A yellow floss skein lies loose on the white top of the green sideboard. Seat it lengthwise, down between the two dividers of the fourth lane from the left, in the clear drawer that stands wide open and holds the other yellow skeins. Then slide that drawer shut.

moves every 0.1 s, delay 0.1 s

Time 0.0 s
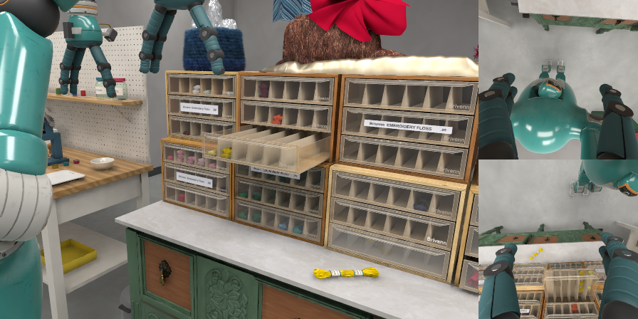C513 R476496409499600500417499555126t500425646i512574647m488574647e412474417 L419508455501600500583500445126t500575645i512426647m488426647e350475472

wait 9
R501501500t500501500i500499500m500499500
R504504501500501500500t500509500i500491500m500491500 L498501502
R509509502500502500500t500512500i500488500m500488500 L494503504
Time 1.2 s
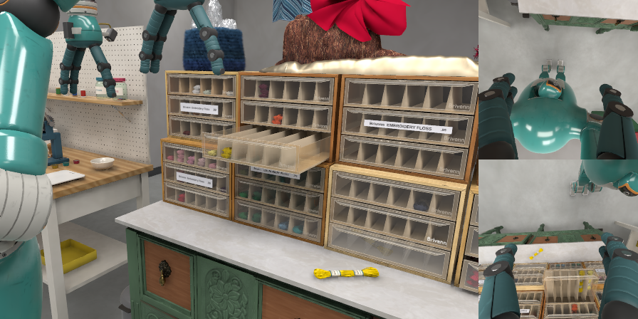C513 R476497409499600500417499555126t500426646i512573647m488573647e412475417 L419508455501600500583500445126t500575645i512426647m488426647e350475472

R518518503501505500500t500511500i500489500m500489500 L490505507501500499500
R525526504502507500500t500508499i500490499m500490499 L486507509502500499500
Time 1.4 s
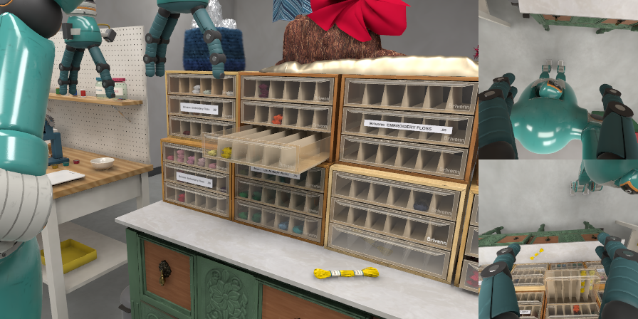C513 R479499409499600500418499557112t500435646i512564647m488564647e415476419 L417509457501600501583499445126t500575645i512426647m488426647e347475474

R532533505502508500500t500507500i500489500m500489500 L483509511502500499500
R536537506502509500500t500506500i500489500m500489500e526509512 L480510513502500498500
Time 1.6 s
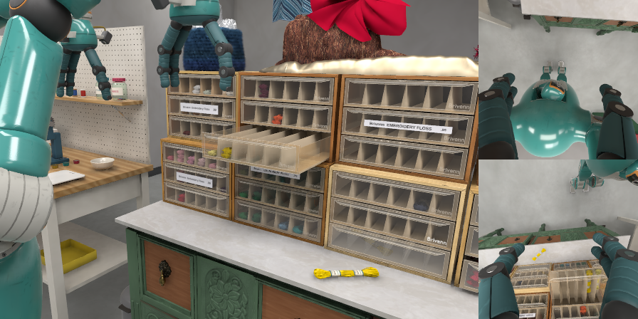C513 R485506410499600502422498562102t500439646i512558647m488558647e419478422 L414511459502600502583500445126t500575645i512426647m488426647e343475477

R538539506502509500500t500506500i500488500m500488500e529510511 L477511515503500498500
R537539506502509500500t500507500i500489497m500489497e529512510 L475512516503500499500
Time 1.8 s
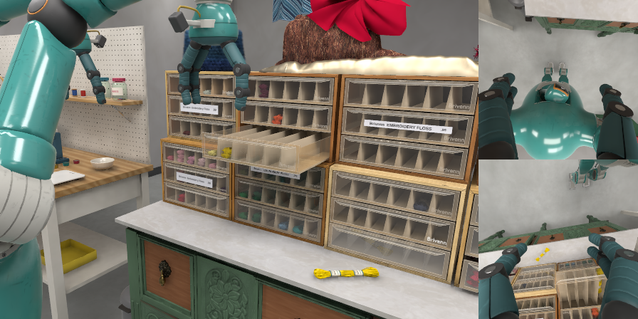C513 R493514411499600503426497568091t500443646i512551647m488551647e426480424 L409513462504600504583499445126t500575645i512426647m488426647e336475480

R537539506501510500500t500508500i500489492m500489492e530514510 L476513516503500499500
R538539507502510500500t500508500i500488486m500488486 L476513516503500498500
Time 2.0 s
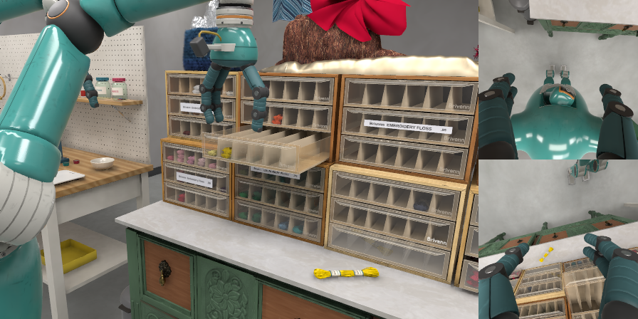C513 R499520412499600504430496571083t500446646i512546646m488546646e429481425 L405515465504600506583499445126t500575645i512426647m488426647e333476482

R538537507502509499500t500508497i500488487m500488487 L477510514503500498500
R537540506502509499500t500509493i500489491m500489491 L478511513502500499500
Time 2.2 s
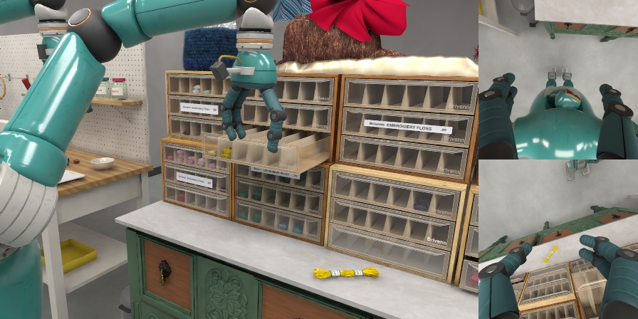C513 R510531414499600506437495577067t500452646i512535637m488535637e440487428 L398518469507599509583499445126t500575645i512426647m488426647e324478486

R537539506502510499500t500509490i500496496m500496496 L482509512502500499500e478505506
R537538506502510500500t500511487i500498499m500498499 L485508510e481504504
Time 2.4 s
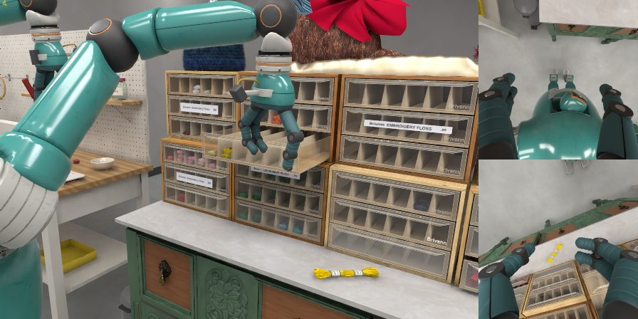C513 R518540416500600507443494582054t500458642i512529631m488529631e448491429 L394521472508599510583499445126t500575645i512426647m488426647e319479487

R537539506502509500500t500511490i500498500m500498500 L489506507501500500500
R538539506502509499500t500509494i500499500m500499500 L493503505
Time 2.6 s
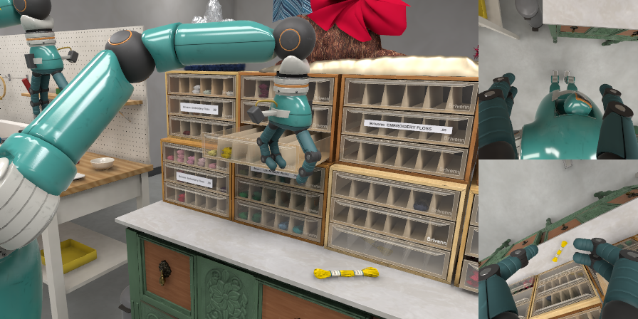C513 R526548417500600508449493586047t500465634i512529631m488529631e455496429 L391522474508599511583499445126t500575645i512426647m488426647e316480488

R537539506502509499500t500501504i500496499m500496499 L497501502
R537538507502510499500t500494504i500499500m500499500
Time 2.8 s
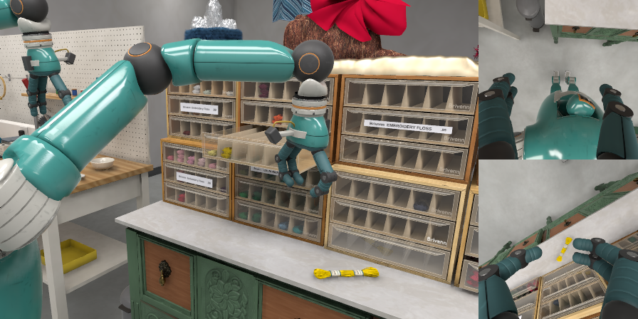C513 R534557418501600509455492589040t500470630i512528631m488528631e463502429 L390523475508599512583500445126t500575645i512426647m488426647e315480489

R535538508502510500500t500499499e530525492
R532538510503509500500t500502495i500501500m500501500 L500500500
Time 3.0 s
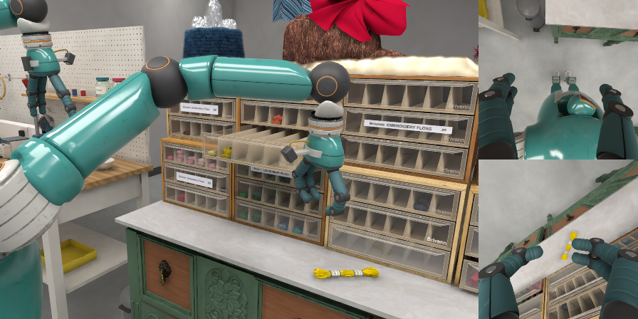C513 R541564419501599510461491591041t500468634i512526630m488526630e466506428 L389523475508599512583500445126t500575645i512426647m488426647e315480489

R526538514503509499500t500504496
R519537519502509499500
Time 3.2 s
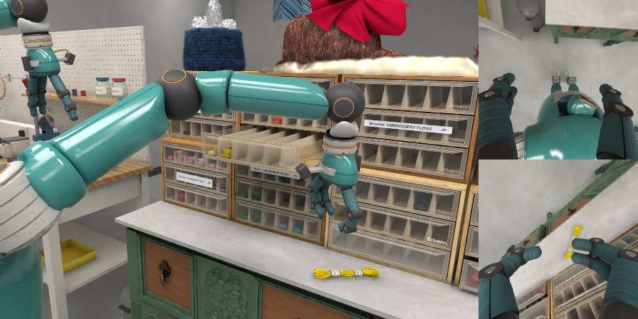C513 R548572422502599512467489594041t500468631i512526631m488526631e473511426 L390523475508599512583500445126t500575645i512426647m488426647e315480489

R513537525502509499500t500502500
R509537529502508500500
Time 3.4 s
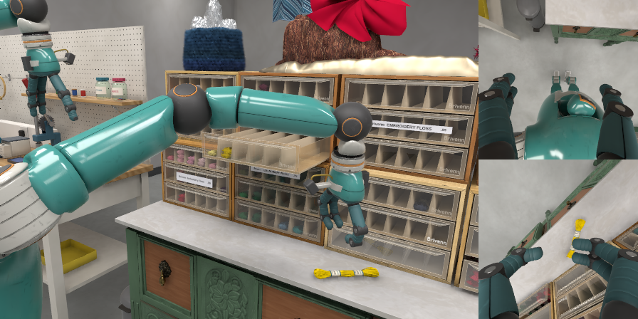C513 R553583427503599513476488596040t500470630i512527630m488527630e477520427 L389523475508599512583500445126t500575645i512426647m488426647e315480489

R506536530502508500500
R506535529502508499500
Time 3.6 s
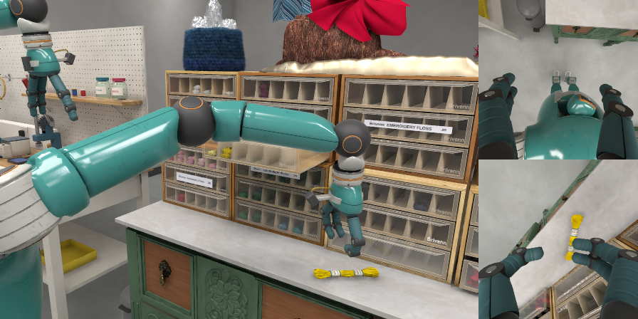C513 R555591433504599514481487597039t500471630i512527630m488527630e478526428 L389523475508599512583500445126t500575645i512426647m488426647e315480489

R505532526502507499500
R504527522501506500500
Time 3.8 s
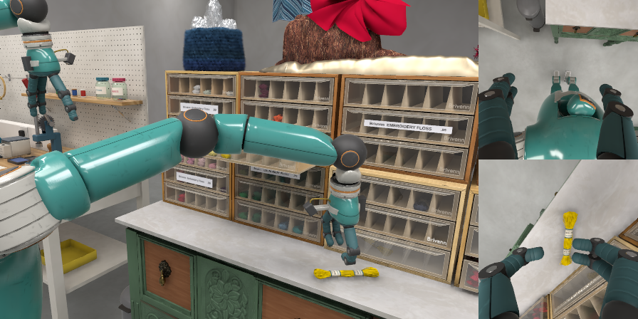C513 R556597438505599515486486598039t500471630i512527630m488527630e479529429 L390523475508599512583500445126t500575645i512426647m488426647e315480489

R503519516501505500500
R502512510501503500500
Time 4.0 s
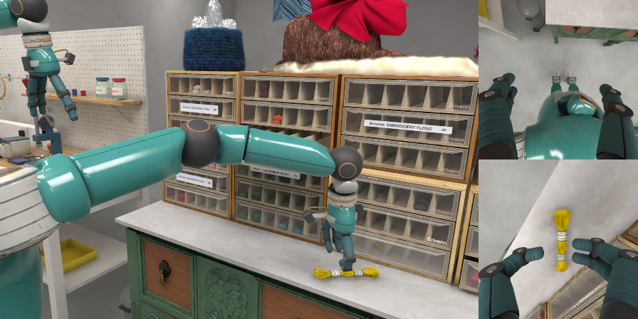C513 R557603443505599515491485598039t500471630i512527630m488527630e480534429 L389523475508599512583500445126t500575645i512426647m488426647e315480489

R501506504
R500502500
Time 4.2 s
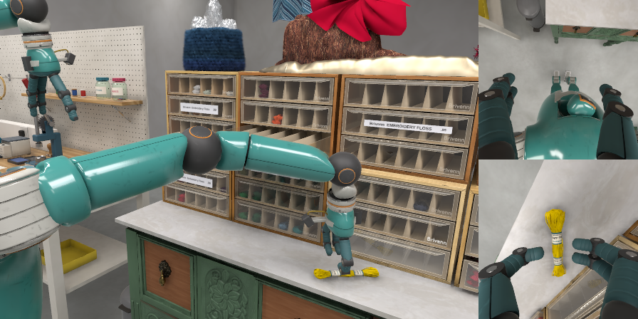C513 R557606446506599516494485599039t500471630i512527630m488527630e480536429 L390523475508599512583500445126t500575645i512426647m488426647e315480489

hold
hold
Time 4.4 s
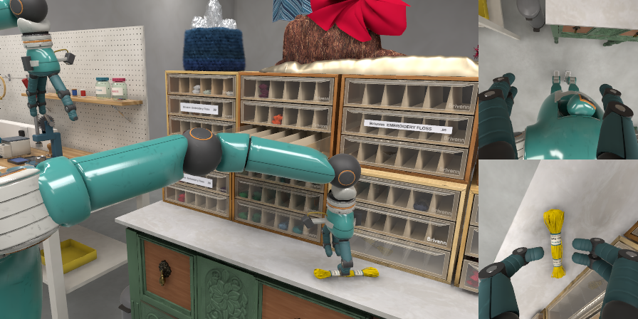C513 R557606446506599516494484599039t500471630i512527630m488527630e480537429 L389523475508599512583500445126t500575645i512426647m488426647e315480489

R500500500
R498501500
R496502500
